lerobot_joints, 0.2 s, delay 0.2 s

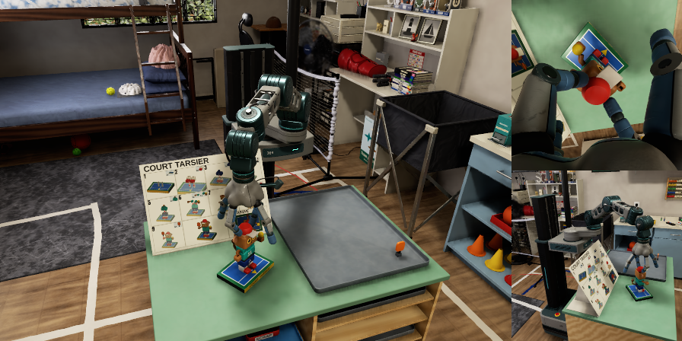R joints -22 60 54 56 -3 70 21, 621 -254 175, 2 1 -100, 55 -84 0, 37, tips 0 -28 156, 98 0 156, 0 28 156, -97 0 156. Torso joints 584. Base. Camera 1481 -499 839, -84 27 -47, 31 95 0
{"j1.pos": -21.8, "j2.pos": 60.5, "j3.pos": 54.3, "j4.pos": 55.7, "j5.pos": -2.7, "j6.pos": 69.7, "j7.pos": 20.7, "grip.pos": 23, "thumb_x.pos": 0.0, "thumb_y.pos": -28.5, "thumb_z.pos": 156.1, "index_x.pos": 97.7, "index_y.pos": 0.0, "index_z.pos": 156.0, "middle_x.pos": 0.0, "middle_y.pos": 27.5, "middle_z.pos": 155.5, "ring_x.pos": -97.0, "ring_y.pos": 0.0, "ring_z.pos": 155.7, "t1.pos": 583.8, "forward.pos": 0.0, "left.pos": 0.0, "turn_left.pos": 0.0}

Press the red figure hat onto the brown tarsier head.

{"j1.pos": -21.8, "j2.pos": 60.4, "j3.pos": 53.7, "j4.pos": 55.9, "j5.pos": -2.4, "j6.pos": 70.2, "j7.pos": 20.5, "grip.pos": 14, "thumb_x.pos": 0.0, "thumb_y.pos": -22.1, "thumb_z.pos": 154.5, "index_x.pos": 97.5, "index_y.pos": 0.0, "index_z.pos": 156.1, "middle_x.pos": 0.0, "middle_y.pos": 17.7, "middle_z.pos": 152.2, "ring_x.pos": -97.0, "ring_y.pos": 0.0, "ring_z.pos": 155.6, "t1.pos": 583.2, "forward.pos": 0.0, "left.pos": 0.0, "turn_left.pos": 0.0}
